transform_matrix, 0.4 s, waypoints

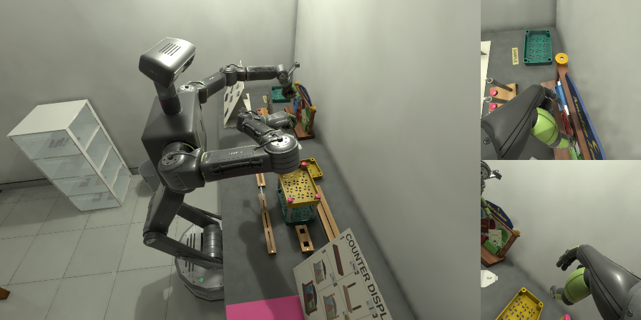R 458 82 285, 53 14 -84, 81 22 55, 39, tips 15 20 124, 23 74 125, 7 74 125, -10 40 66, -21 39 59. L 636 529 154, 54 -38 -75, 5 -87 48, 52, tips 15 -1 125, 15 -92 126, 6 -43 73, -10 -40 65, -21 -39 59. Base. Camera 229 -743 925, 1 72 -69, 99 -9 -8
right matrix: -0.266 0.806 0.528 0.458 0.964 0.224 0.143 0.082 -0.003 0.547 -0.837 0.285; gripper: 0.039; thumb: 0.015 0.020 0.124; index: 0.023 0.074 0.125; middle: 0.007 0.074 0.125; ring: -0.010 0.040 0.066; little: -0.021 0.039 0.059
left matrix: 0.841 0.050 0.538 0.636 0.298 -0.874 -0.384 0.529 0.451 0.484 -0.750 0.154; gripper: 0.052; thumb: 0.015 -0.001 0.125; index: 0.015 -0.092 0.126; middle: 0.006 -0.043 0.073; ring: -0.010 -0.040 0.065; little: -0.021 -0.039 0.059
base: 0.000 0.000 0.000

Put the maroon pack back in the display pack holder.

right matrix: -0.267 0.806 0.528 0.458 0.964 0.225 0.143 0.082 -0.004 0.547 -0.837 0.285; ring: -0.010 0.040 0.065
left matrix: 0.841 0.050 0.539 0.643 0.298 -0.874 -0.384 0.524 0.452 0.484 -0.750 0.144; gripper: 0.054; thumb: 0.015 0.001 0.125; index: 0.015 -0.094 0.125; middle: 0.006 -0.044 0.075; ring: -0.010 -0.040 0.066
